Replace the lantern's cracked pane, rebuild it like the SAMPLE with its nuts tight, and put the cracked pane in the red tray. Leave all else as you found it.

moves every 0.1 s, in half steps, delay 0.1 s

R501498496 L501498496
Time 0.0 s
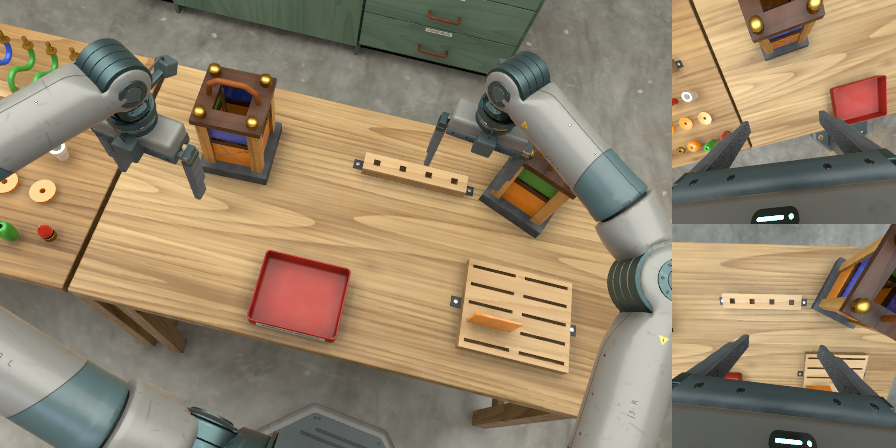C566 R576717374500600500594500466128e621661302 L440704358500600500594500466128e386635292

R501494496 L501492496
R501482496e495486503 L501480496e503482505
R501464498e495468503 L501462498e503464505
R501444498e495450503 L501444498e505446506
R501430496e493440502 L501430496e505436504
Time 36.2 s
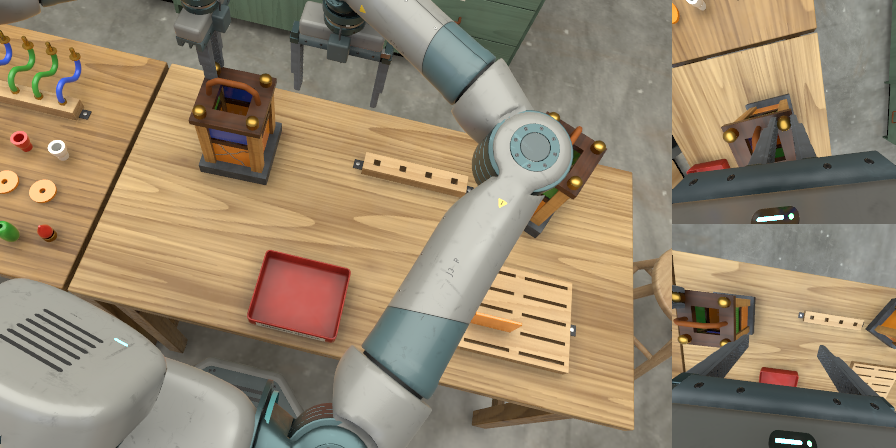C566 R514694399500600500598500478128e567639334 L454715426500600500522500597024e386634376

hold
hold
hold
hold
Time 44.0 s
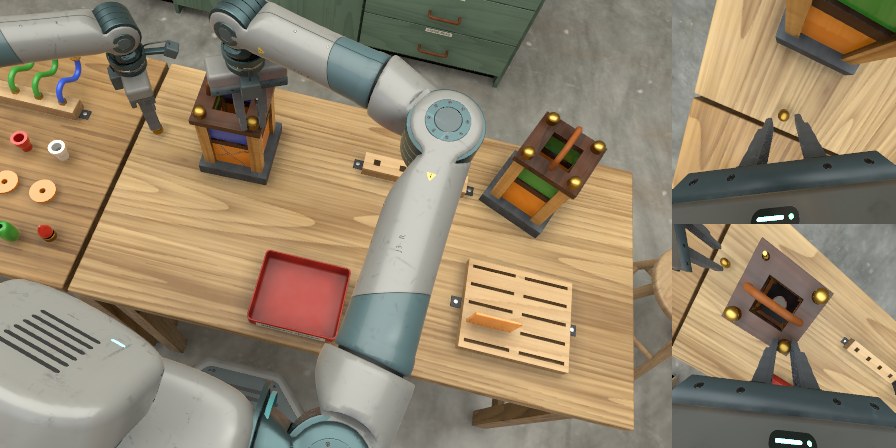C566 R475715395500600500597500526024e546648347 L416753422500600500536500407040e350661372

hold
hold
L504498498
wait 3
R503502496500546500510
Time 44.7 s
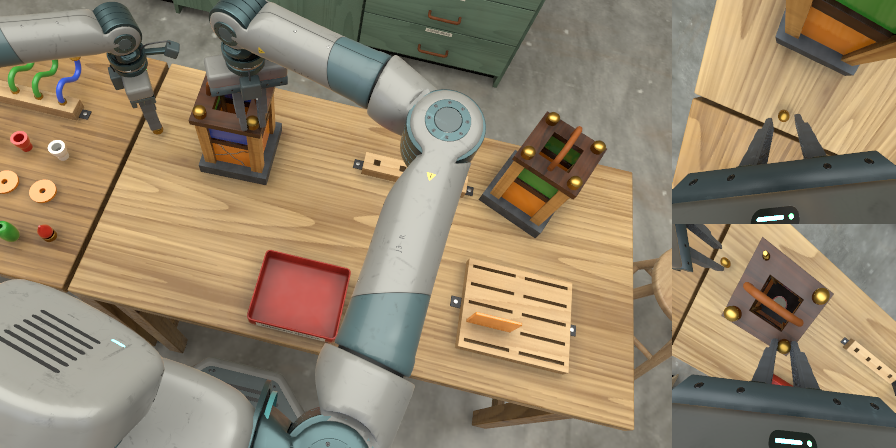C566 R475715395500600500597500526024e546648347 L416753422500600500536500407040e351661372

R503502496500594500500
R503502496500632500500e496482497
R502498499500646500500
R501496497500652500500
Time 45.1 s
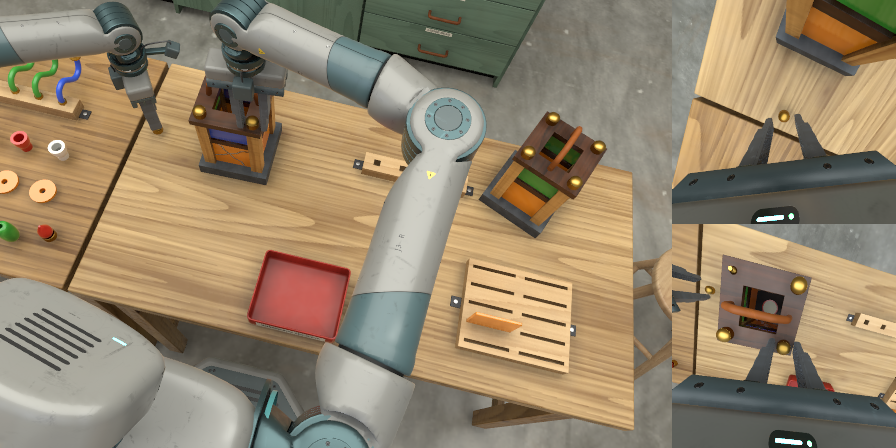C566 R476716395500600500598500479034e546647347 L416753422500600500536500407040e351661372

R501496497500654500500
R501496497500654500500
R501498497500654500500
R503498496500654500500e492478497
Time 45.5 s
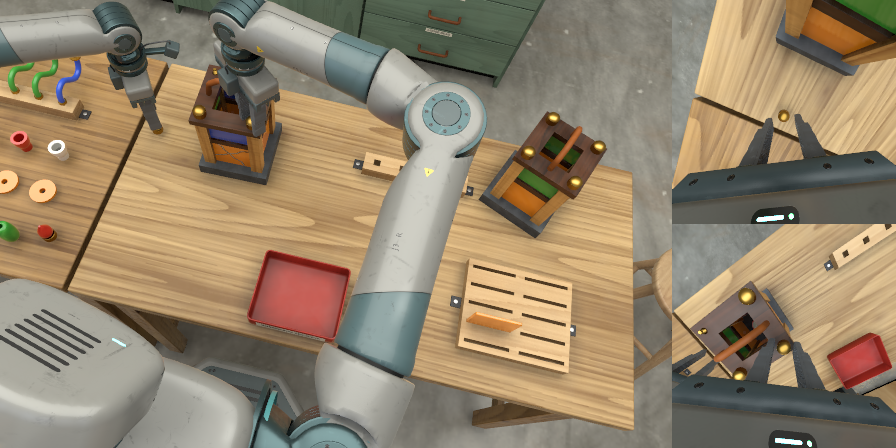C566 R475715395500600500551500414034e545643346 L416753422500600500536500407040e351661372

R501498497500656500500
R501498497500656500500
R501498497500656500500
R501498497502654499500
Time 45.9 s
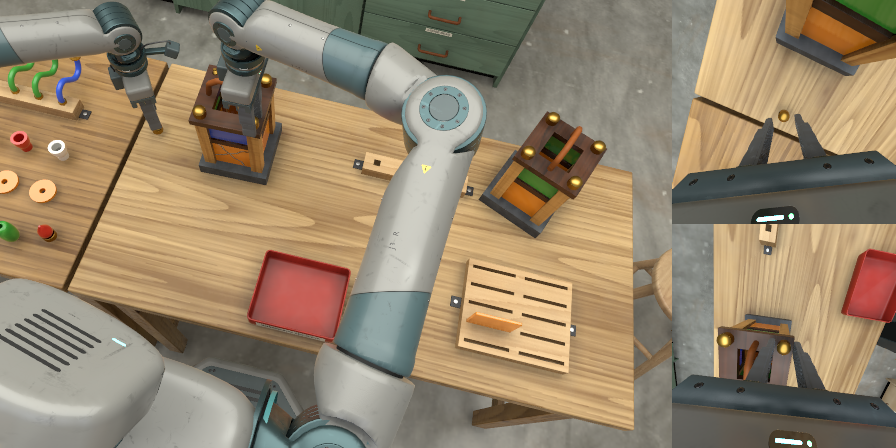C566 R475715395500600499460500408034e544638346 L416753422500600500536500407040e351661372

R503498496502654499500e488470495
R503498496502654499500
R503496496501654502500
R501498497501654502500
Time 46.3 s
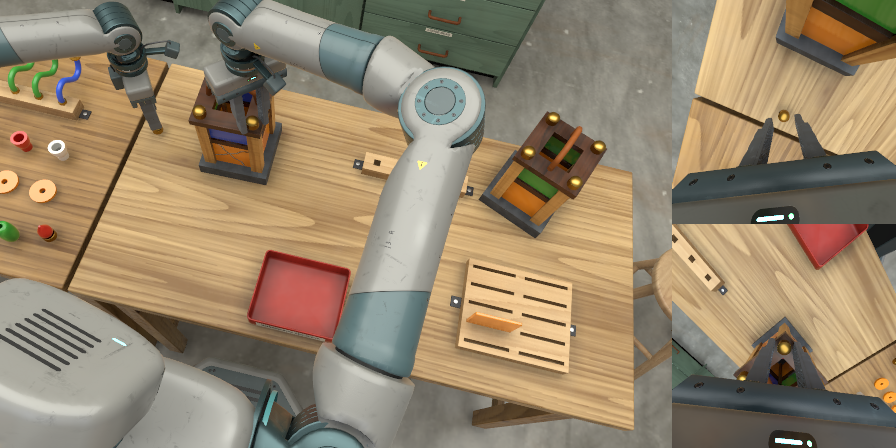C566 R475715395500600500405500468034e542633344 L416753422500600500536500407040e351661372

R501498497501656502500
R501498497500656500500e479466495
R501498497500656500500
R503498496500654500500
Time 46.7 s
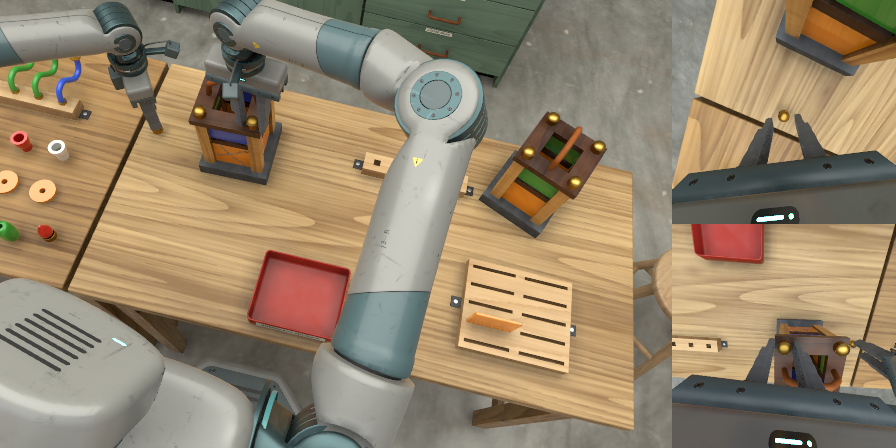C566 R475715395500600500408500540034e541629344 L416753422500600500536500407040e351661372

R501498497500654500500
R503498496500654500500
R504498498500648500500
R502498499500608500500
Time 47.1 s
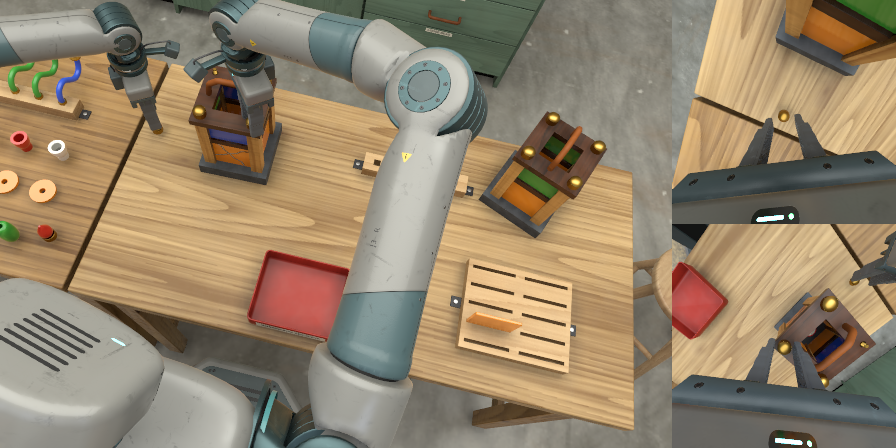C566 R475715395500600500477500597034e537621342 L416753422500600500536500407040e351661372

R501498497500556500466
R501498497500480500500
R503498496500418500500e511524508
R503498496500376500500
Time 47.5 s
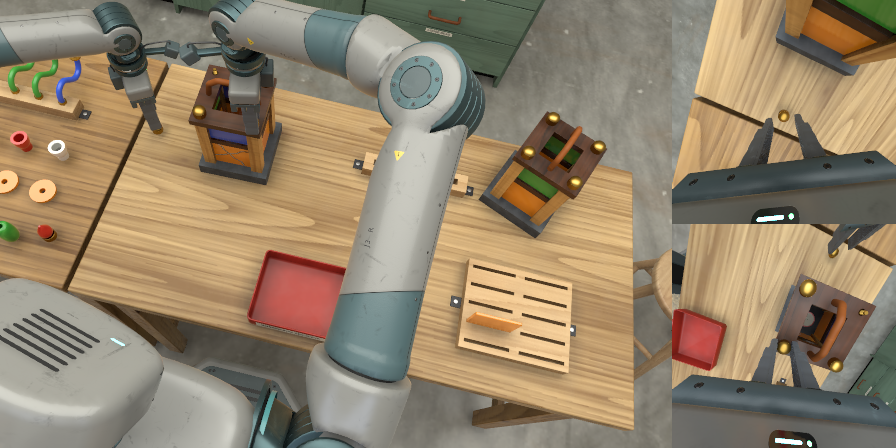C566 R475715395500600500485500599024e536621341 L416753422500600500536500407040e351661372

R503498496500356500500
R501498497500348500500
R501498497500346500500
R503498496500346500500
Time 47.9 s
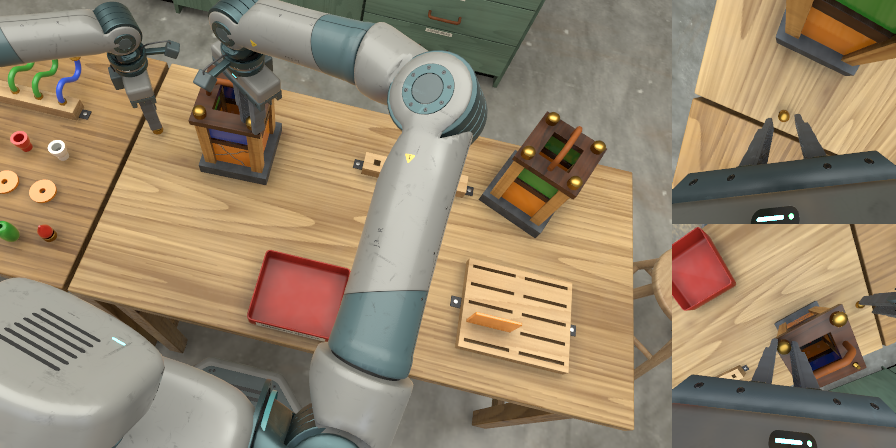C566 R475715395500600500426500567024e539625343 L416753422500600500536500407040e351661372

R503498496500346500500
R503498496500346500500
R503498496500346500500e509536509
R503498496500346500500
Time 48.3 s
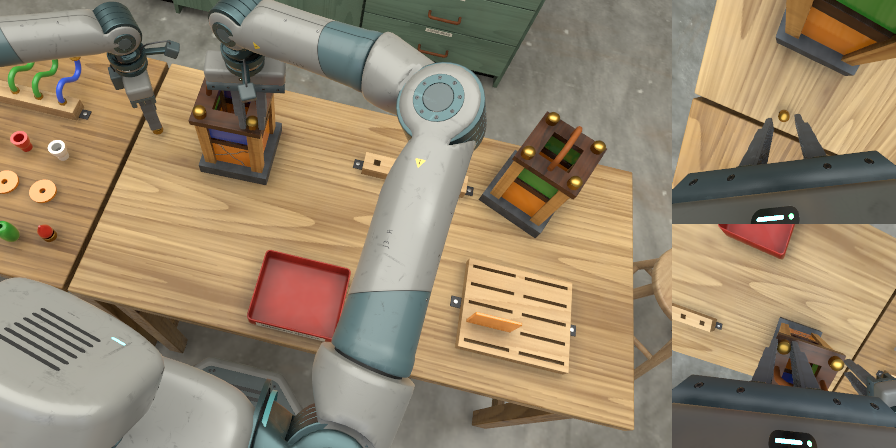C566 R475715395500600500402500480024e543633344 L416753422500600500536500407040e351661372

R503498496500346500500
R503498496500344500500
R503498496500344500500
R503498496500344500500
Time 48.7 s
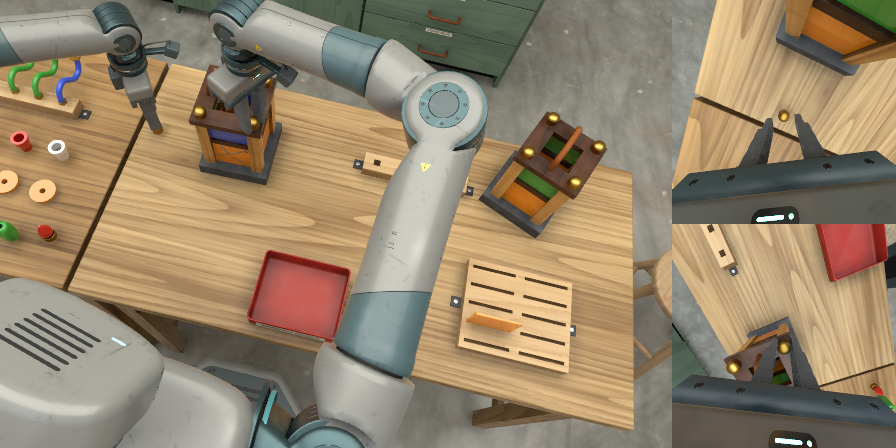C566 R475715395500600500441500419024e544636345 L416753422500600500536500407040e351661372

R503498496500346500500e500528509
R501498497500346500500
R501498497500346500500
R503498496500346500500
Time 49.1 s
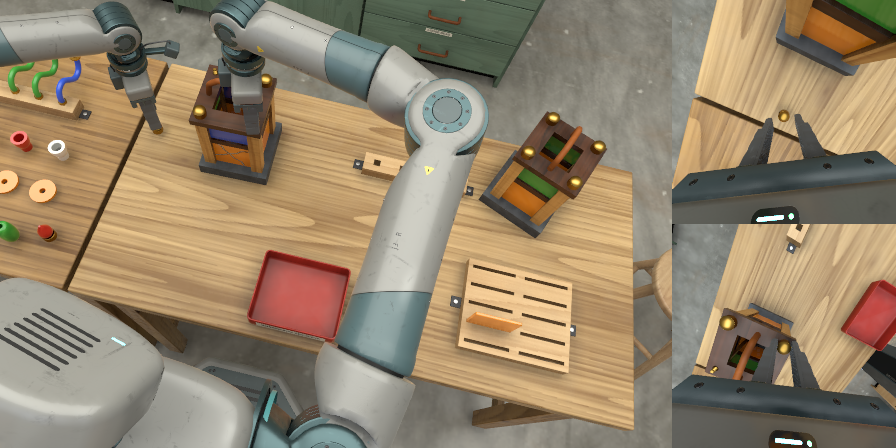C566 R475715395500600500520500402024e545641346 L416753422500600500536500407040e351661372

R504498498500344500500
R504498498500344500500
R503498496502344499500e496520506
R501498497502346499500
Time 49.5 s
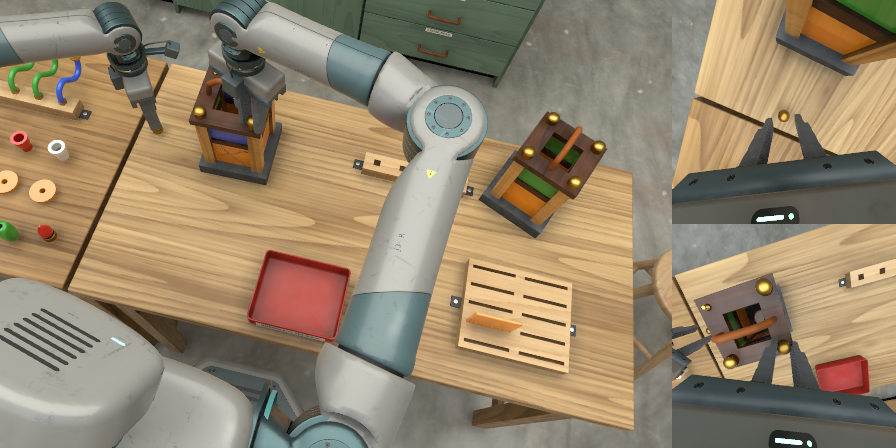C566 R475715395499600500591500459024e546646347 L416753422500600500536500407040e351661372

R501498497502354499500
R501498497502392499500
R501498497500436500500
hold
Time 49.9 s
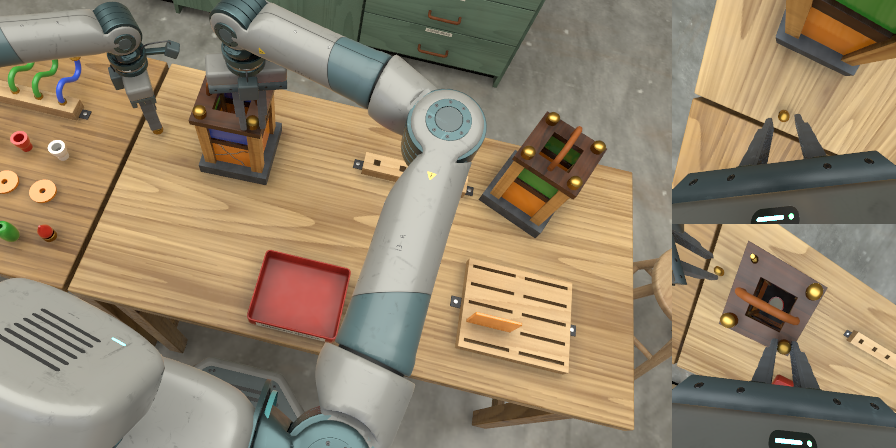C566 R475715395500600500598500522024e546648347 L416753422500600500536500407040e351661372

hold
hold
hold
R504498498500546500510
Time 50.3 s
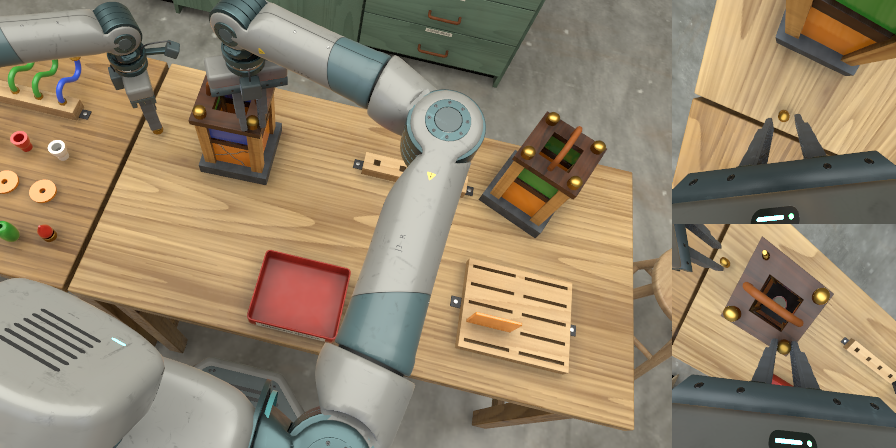C566 R475715395500600500597500526024e546648347 L416753422500600500536500407040e351661372

R504498498500592500500
R501498497500630500500e495484498
R501498497500646500500
R501498497500652500500
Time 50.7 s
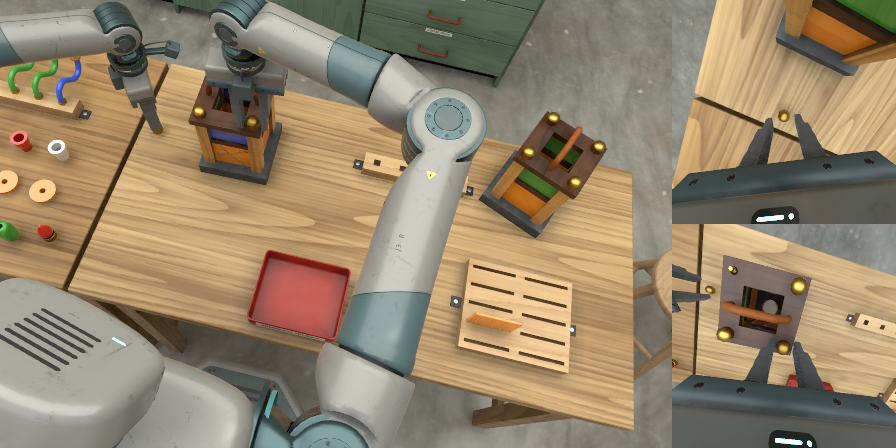C566 R475715395500600500598500480034e546647347 L416753422500600500536500407040e351661372

R501498497500654500500
R503498496500654500500
R501498497500656500500e492478497
R501498497500656500500
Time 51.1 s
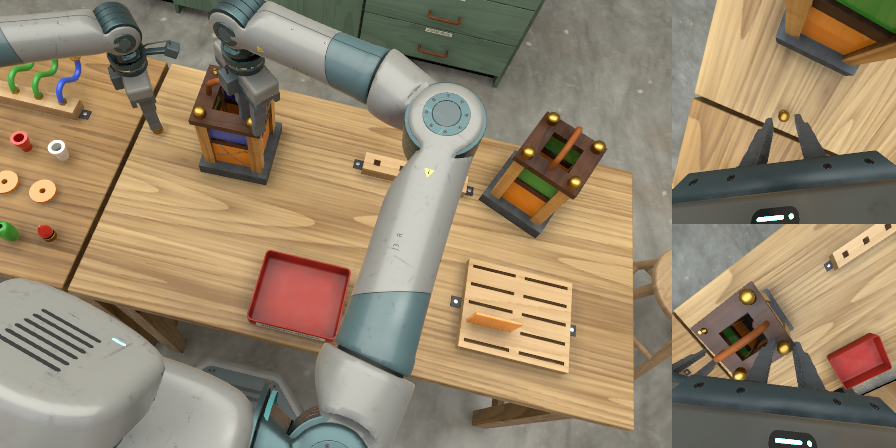C566 R475715395500600500542500409034e545643346 L416753422500600500536500407040e351661372

R501498497500656500500
R501496497500654500500
R503498496500654500500
R503498496502654499500e491474496
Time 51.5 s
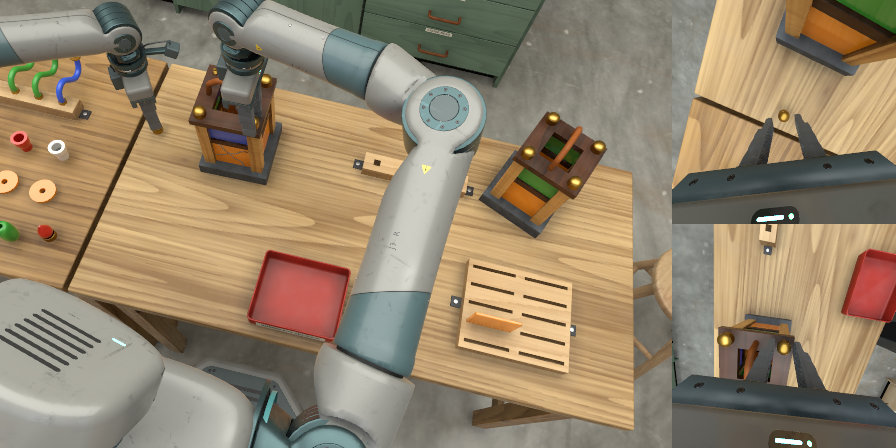C566 R475715395500600499470500405034e544639346 L416753422500600500536500407040e351661372

R501498497502654499500
R501498497502654499500
R501496497501654502500
R503498496501656502500e487468493
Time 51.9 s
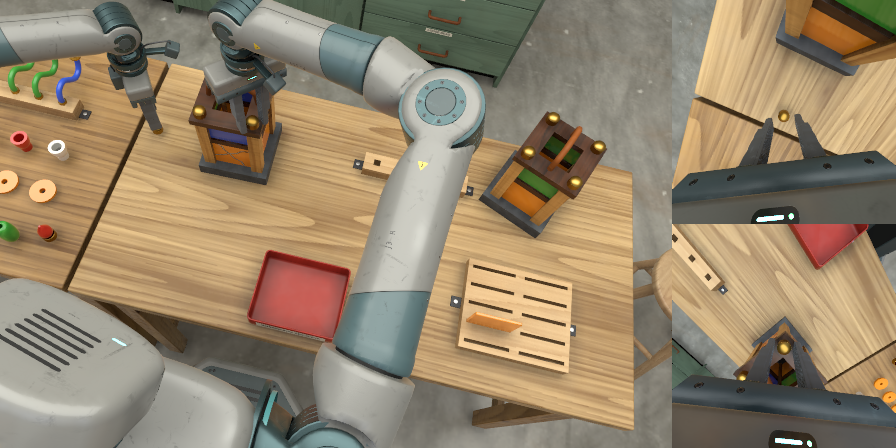C566 R475715395501600500409500458034e543635345 L416753422500600500536500407040e351661372

R503498496501656502500
R503498496500656500500
R501498497500654500500
R501498497500654500500
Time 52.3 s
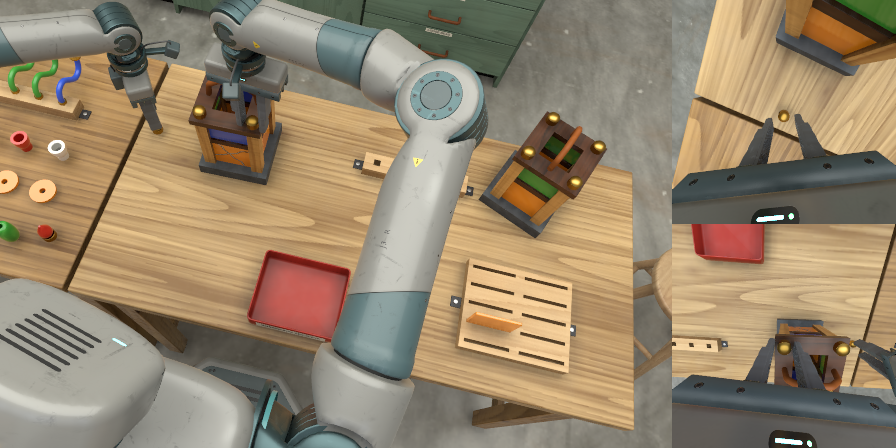C566 R475715395500600500408500540034e541629343 L416753422500600500536500407040e351661372

R501498497500654500500
R501496497500654500500
R504496498500648500500e470462493
R504496498500608500500
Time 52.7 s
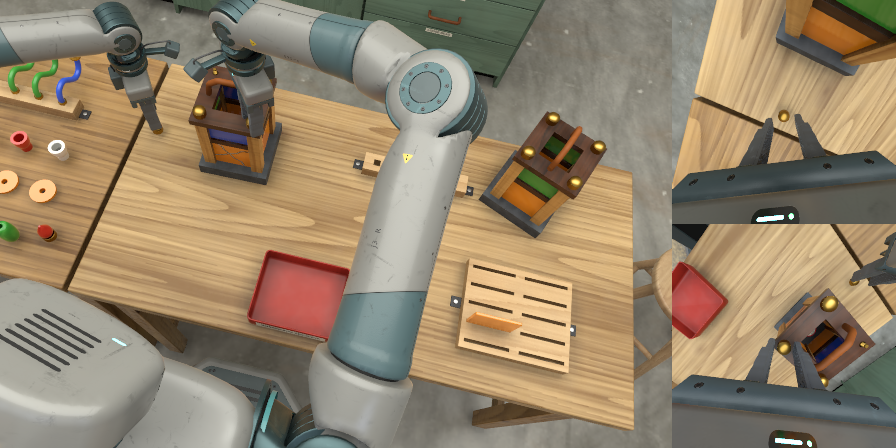C566 R475715395500600500477500597034e537622342 L416753422500600500536500407040e351661372

R503498496500556500466
R501500497500482500500
R501498497500418500500
R501498497500376500500
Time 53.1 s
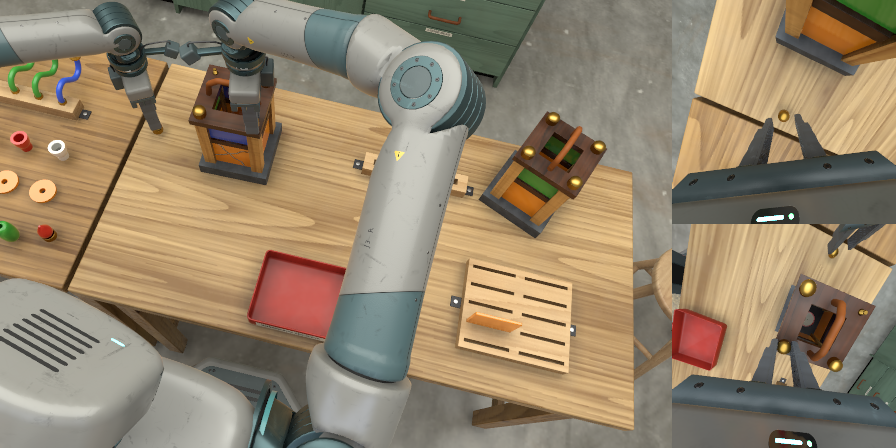C566 R475715395500600500492500600024e536620341 L416753422500600500536500407040e351661372

R501498497500356500500
R503498496500348500500
R503498496500346500500
R503498496500346500500
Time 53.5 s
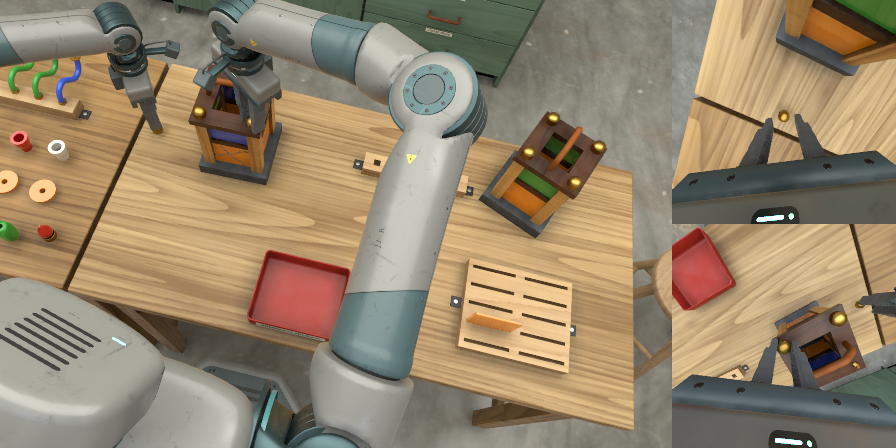C566 R475715395500600500419500559024e540627343 L416753422500600500536500407040e351661372

R503498496500346500500e513542512
R503498496500346500500
R503498496500346500500
R503498496500344500500
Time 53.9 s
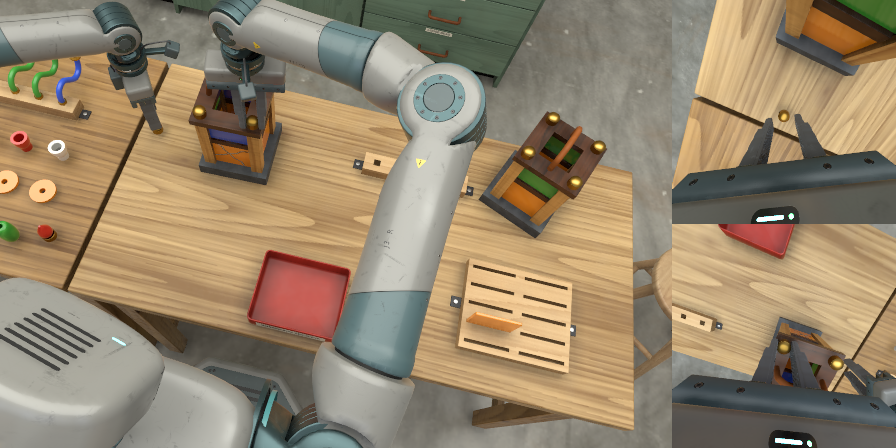C566 R475715395500600500402500480024e543633344 L416753422500600500536500407040e351661372

R503498496500344500500e506532508
R503498496500344500500
R503498496500346500500
R503498496500346500500
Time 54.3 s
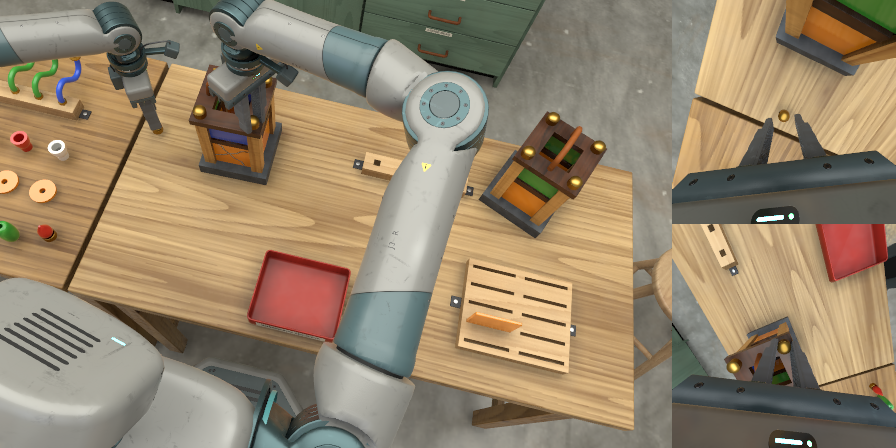C566 R475715395500600500450500414024e544637345 L416753422500600500536500407040e351661372

R503498496499346498500
R503498496499346498500
R503498496500346500500
R503498496500344500500e499526507
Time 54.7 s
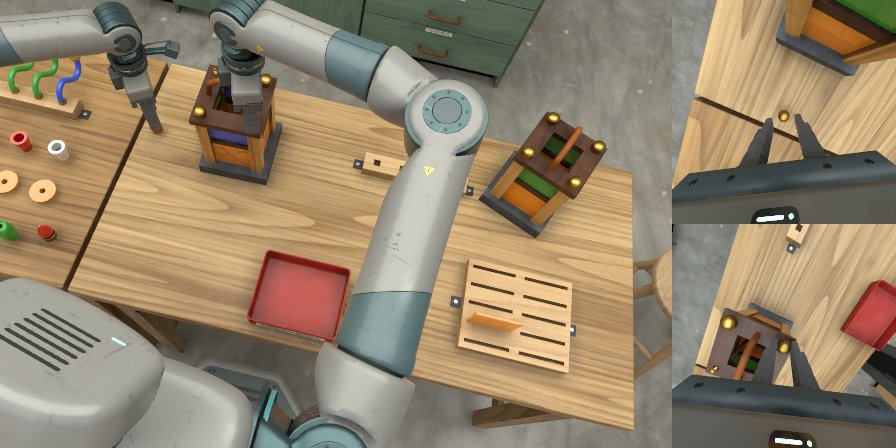C566 R475715395500600500530500405024e545642346 L416753422500600500536500407040e351661372

R501498497500344500500
R501498497500344500500
R501498497502346499500
R501498497500346500500
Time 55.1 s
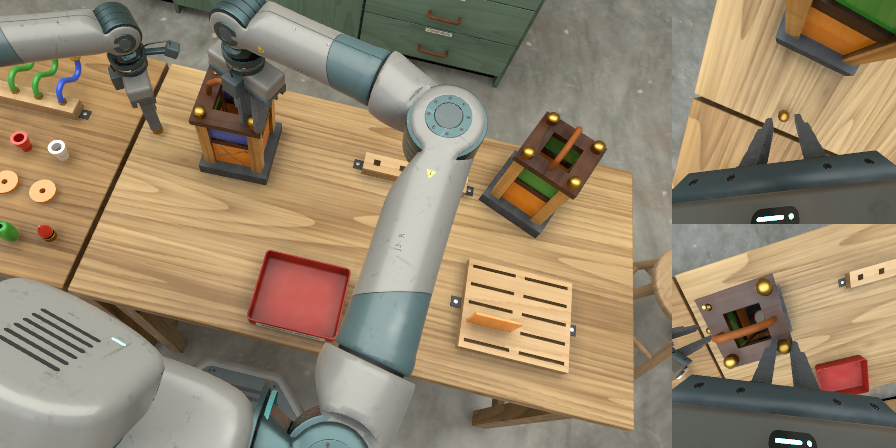C566 R475715395500600500586500450024e546645347 L416753422500600500536500407040e351661372

R501498497500352500500e497518504
R502498499500392500500
R501498497500436500500
hold
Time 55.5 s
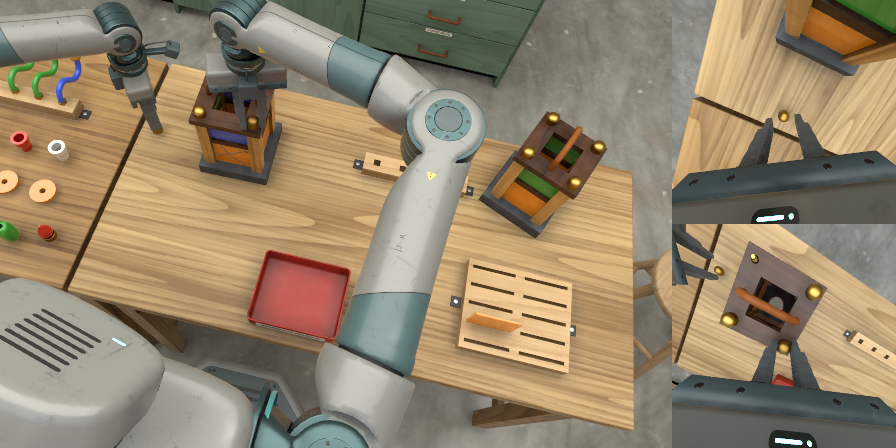C566 R475715395500600500598500522024e546648347 L416753422500600500536500407040e351661372

hold
hold
hold
R503498496500546500510
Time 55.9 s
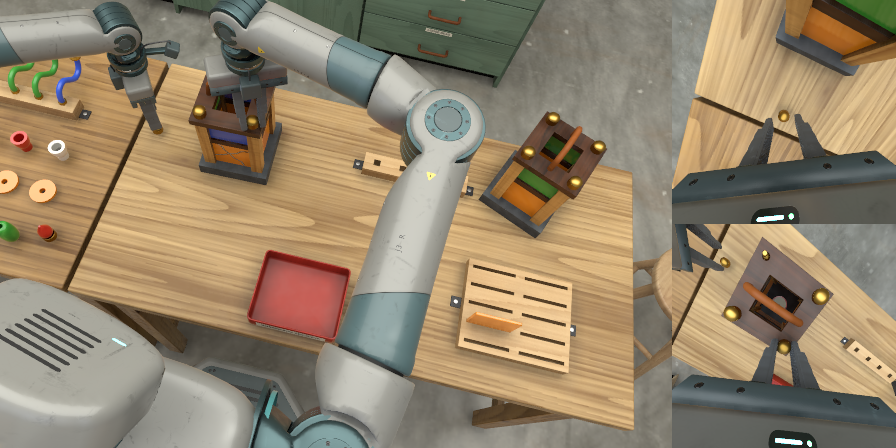C566 R475715395500600500597500526024e546648347 L416753422500600500536500407040e351661372

R503498496500592500500
R504498498500630500500
R502498499500646500500
R501500497500652500500e495482498
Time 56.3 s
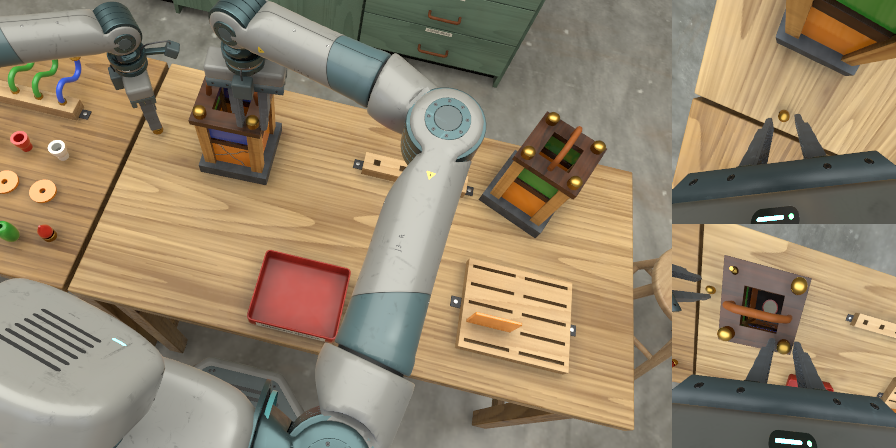C566 R476715395500600500595500470034e546646347 L416753422500600500536500407040e351661372

R501500497500654500500
R501498497500656500500
R501498497500656500500
R501498497501654502500
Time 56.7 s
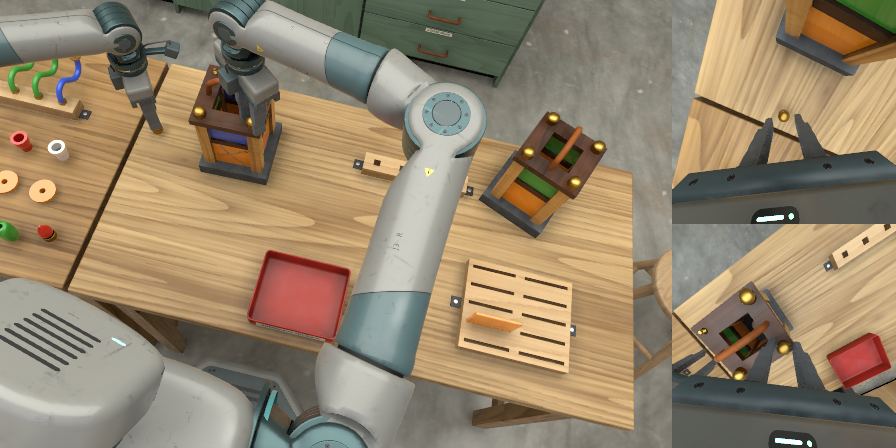C566 R475715395500600500542500409034e545643346 L416753422500600500536500407040e351661372

R503498496500654500500e492478497
R503496496500654500500
R501496497500656500500
R501498497502656499500
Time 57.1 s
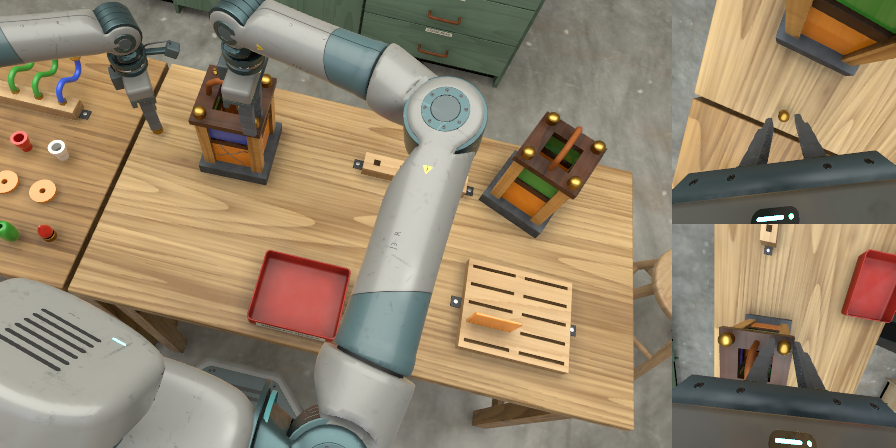C566 R475715395500600499470500404034e545640346 L416753422500600500536500407040e351661372

R501498497502654499500e488472495
R501498497500654500500
R501498497501654502500
R503498496501656502500
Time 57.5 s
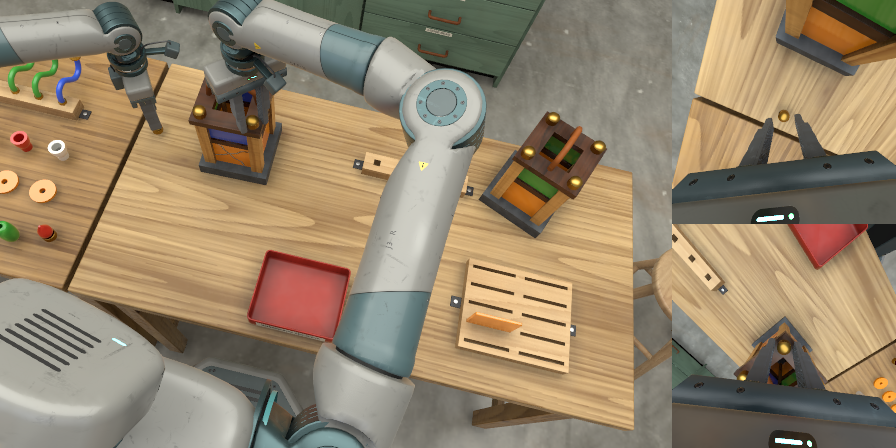C566 R475715395500600500409500458034e543635345 L416753422500600500536500407040e351661372

R503498496500654500500
R503498496500654500500e481466494
R501498497500654500500
R501496497500656500500
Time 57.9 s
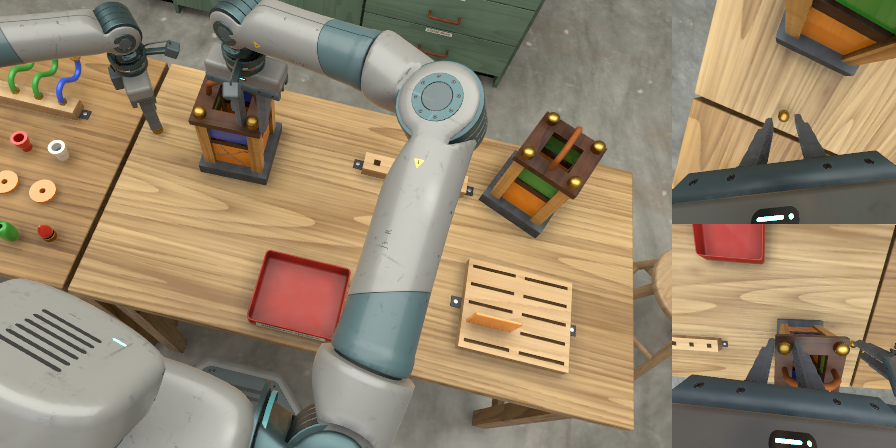C566 R475715395500600500413500549034e541628343 L416753422500600500536500407040e351661372

R501498497500656500500
R501498497500654500500
R504498498500646500500
R504496498500608500500
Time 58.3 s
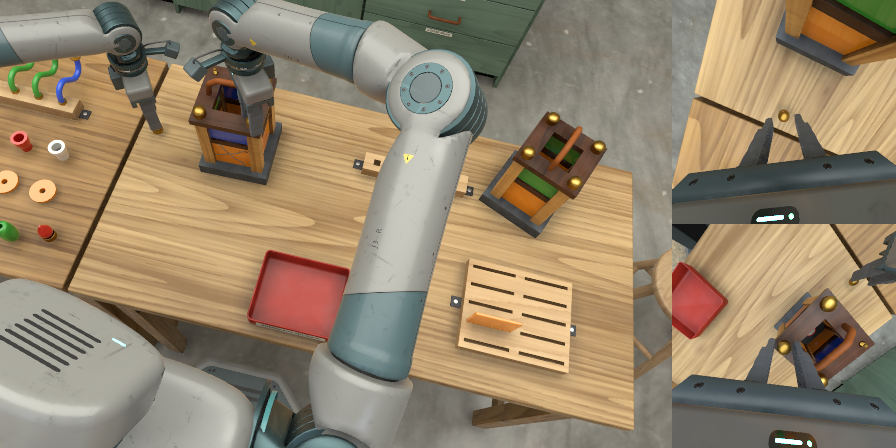C566 R475715395500600500477500597034e537622342 L416753422500600500536500407040e351661372

R503498496500556500466
R501498497500482500500
R501498497500418500500
R501498497500376500500e515536512
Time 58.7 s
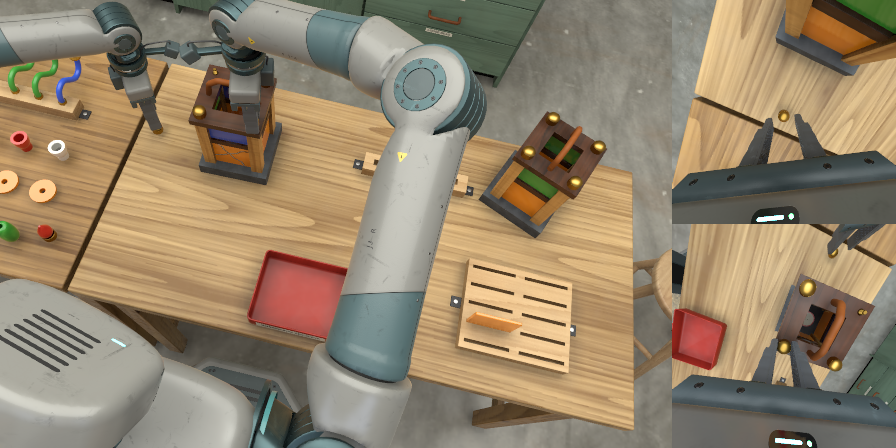C566 R475715395500600500485500599024e537622342 L416753422500600500536500407040e351661372

R501498497500356500500
R503498496500348500500
R503498496500346500500
R503498496500346500500
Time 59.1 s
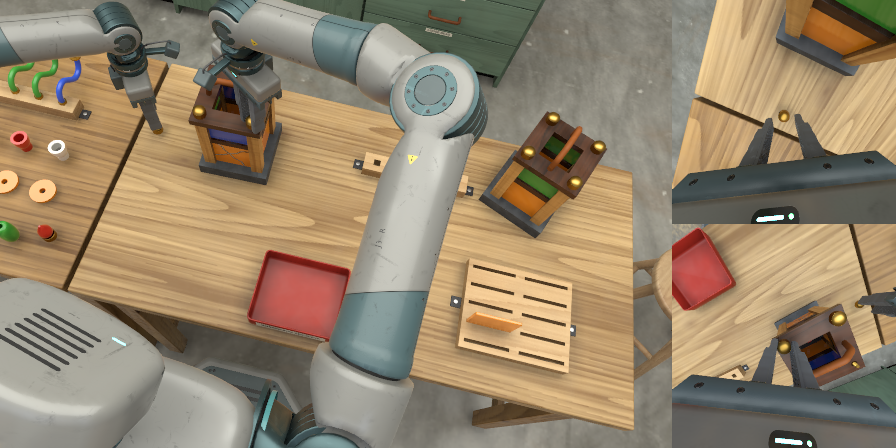C566 R475715395500600500419500559024e541627343 L416753422500600500536500407040e351661372

R503498496500346500500
R503498496500346500500
R503498496500346500500e507536510
R503498496500346500500
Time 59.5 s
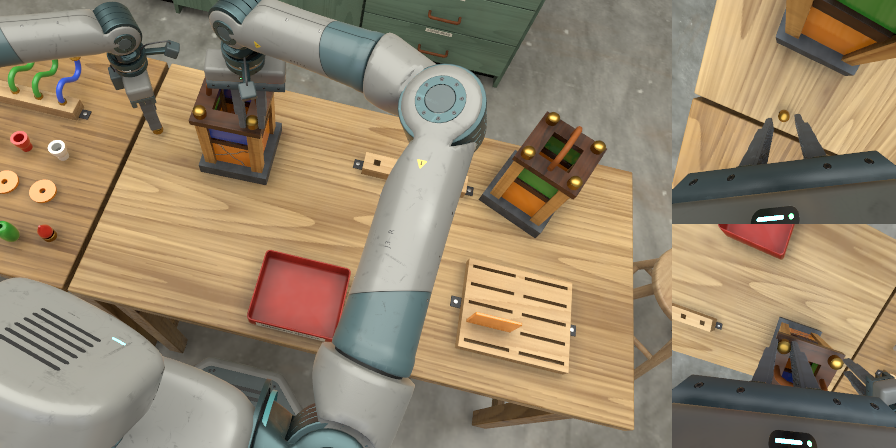C566 R475715395500600500402500480024e543634345 L416753422500600500536500407040e351661372

R503498496500344500500
R503498496500344500500
R503498496500344500500
R503498496502346499500e502528508
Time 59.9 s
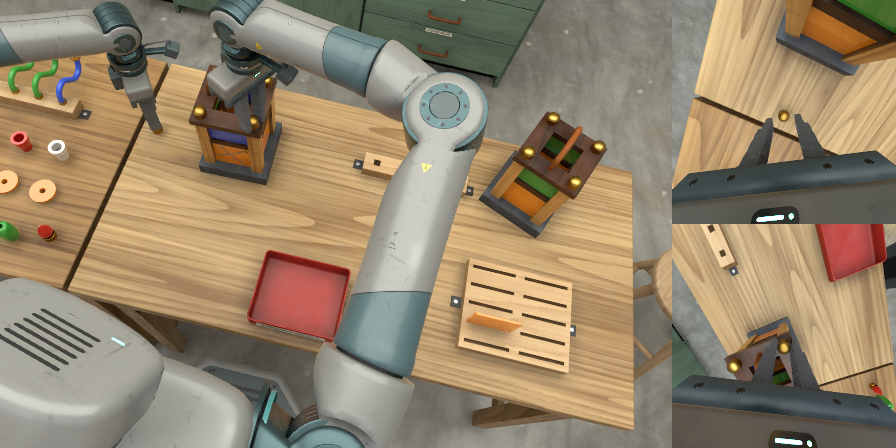C566 R475715395500600500441500419024e544637345 L416753422500600500536500407040e351661372

R503498496502346499500
R503498496502346499500
R503498496502346499500
R504498498500344500500
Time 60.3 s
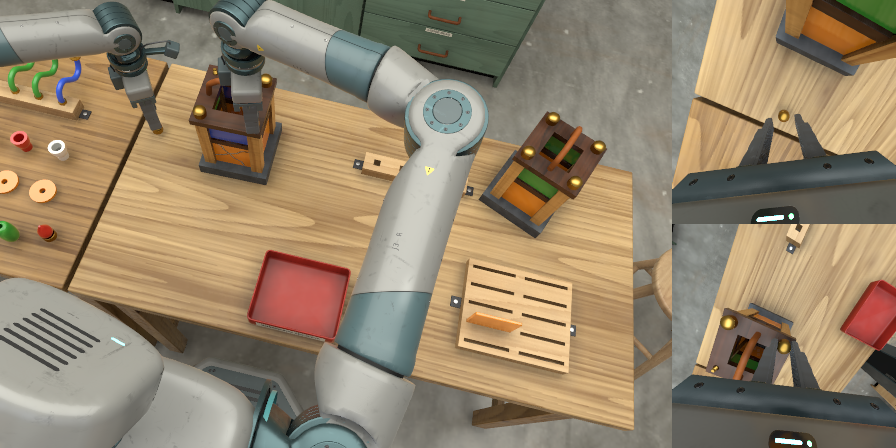C566 R475715395500600500530500405024e546642346 L416753422500600500536500407040e351661372

R504498498500344500500
R502498499500344500500e497518504
R501498497502346499500
R501498497502346499500
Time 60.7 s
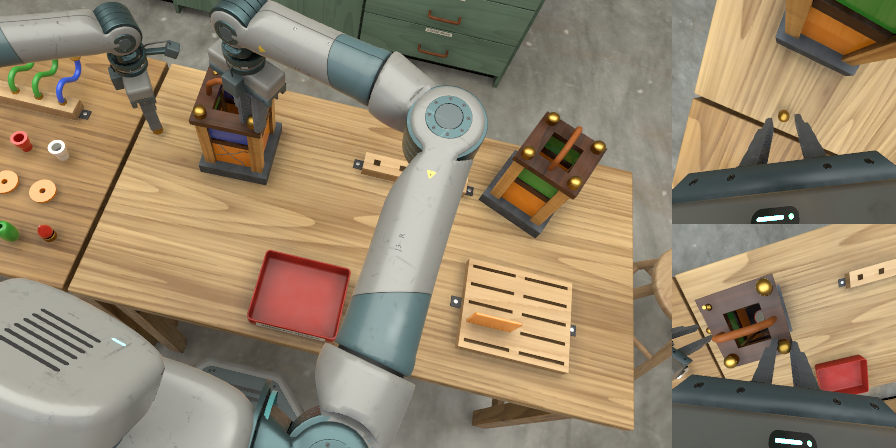C566 R475714395499600500586500450024e546645347 L416753422500600500536500407040e351661372

R501498497502352499500
R501496497500392500500
R501492497500436500500
hold
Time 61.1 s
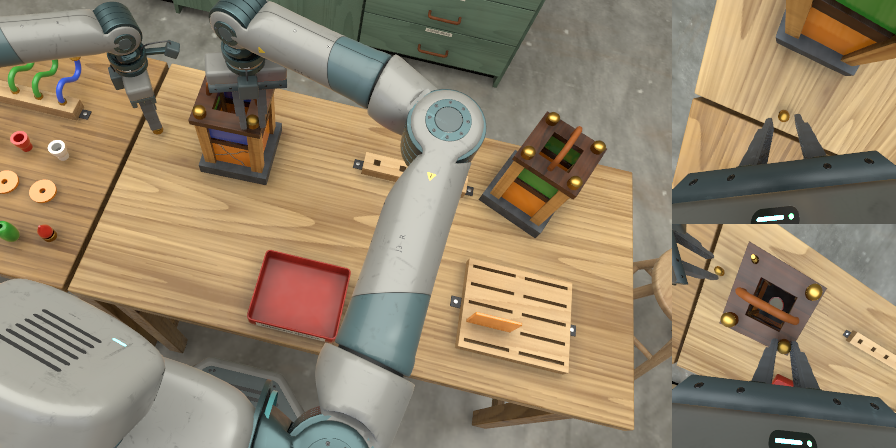C566 R475714395500600500598500519024e546647347 L416753422500600500536500407040e351661372

R501492497
hold
hold
hold
R513468495500512500500
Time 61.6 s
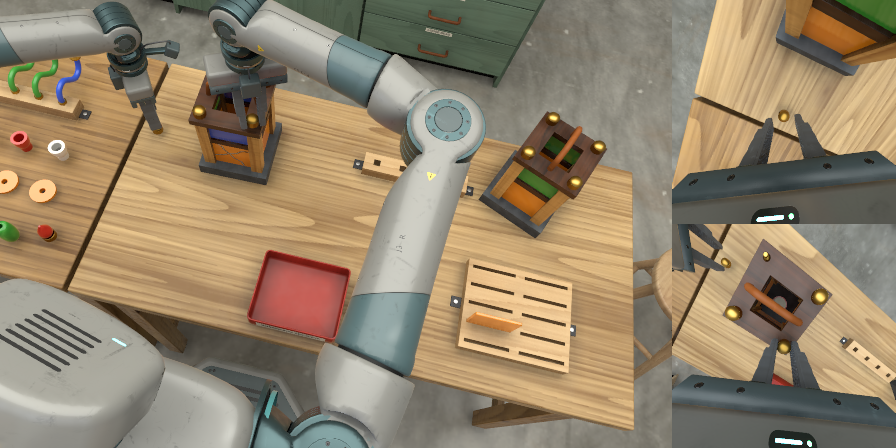C566 R475714395500600500596500526024e546647347 L416753422500600500536500407040e351661372

R529446495500530500500 L504492496500506500500
R556448492500564500500 L514466488500536500500
R579474487500594500500 L528432479500570500500e510468502
R589516486500618500500 L540406473502602499500e515456504
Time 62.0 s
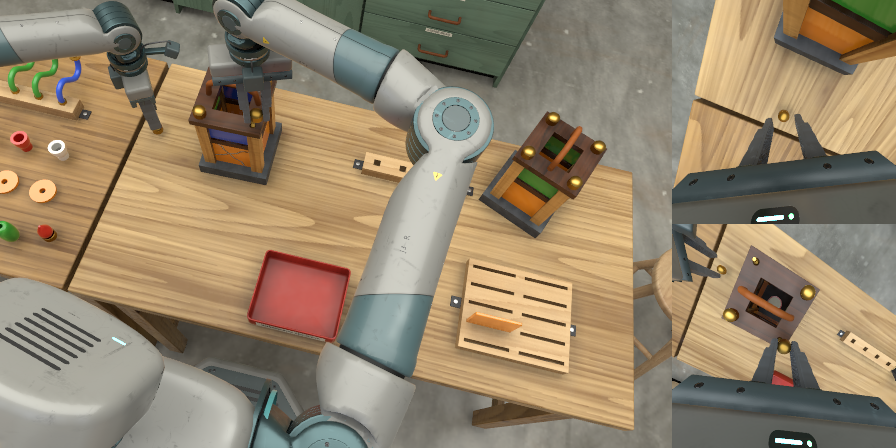C566 R480708395500600500600500507024e551643344 L417751421500600500527499404040e351659372

R586552488500630500500 L549390468500620500500e520450503
R575580489500634500500 L551384468500630500500e521450503
R567594491500636500500 L548382467500632500500e523448502
R563602491500636500500 L547382465500634500500e526452503
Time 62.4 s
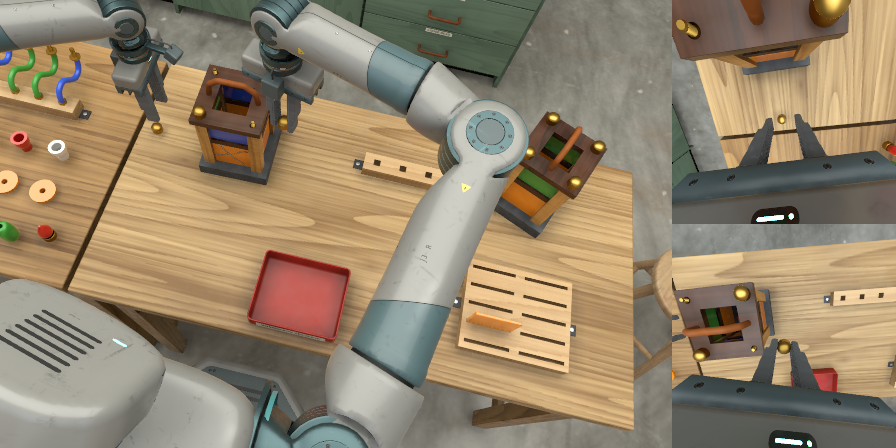C566 R493715394500600500581500442024e561646340 L424734417500600500464500407040e353651372

R563604491500636500500 L549380464500634500500e528452502
R562606489500636500500 L550380466500634500500e533454503
R563604491500638500500 L550380466500634500500e538454503
R563604491501638502500 L552382465500634500500e539454503
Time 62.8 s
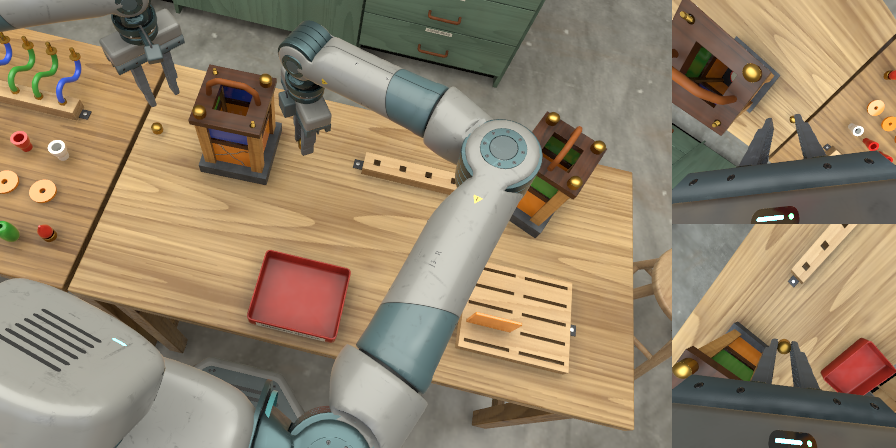C566 R503732393500600500521500402024e568654337 L432716412500600500411500454040e357643372

R561602492502636499500 L554388464500634500500e545460504
R555598490502624499500 L565410456500634500500e551470508
R549590491502610499500 L573438450500630500500e558484513
R538580492500586500500 L571478451500610500500e556502517
